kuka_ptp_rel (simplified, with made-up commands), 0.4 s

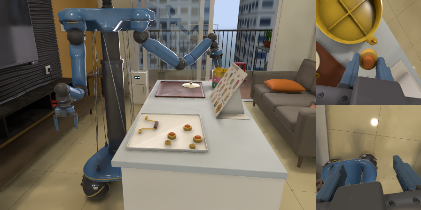R joints 9 4 111 0 -112 -9, 451 -271 788, 5 0 -100, 0 -100 0, 94. L joints 98 48 84 5 -115 20, 11 832 1026, 4 30 -95, 90 41 16, 35. Torso joints 607. Base. Camera 1761 34 1361, -93 16 -34, 17 98 -1

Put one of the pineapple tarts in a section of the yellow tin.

R: PTP_REL {A1 0.00, A2 0.06, A3 -0.10, A4 0.00, A5 0.02, A6 0.00}
L: PTP_REL {A1 3.47, A2 14.33, A3 -31.13, A4 -3.18, A5 5.43, A6 -3.74}
L: GRIP(33.1)
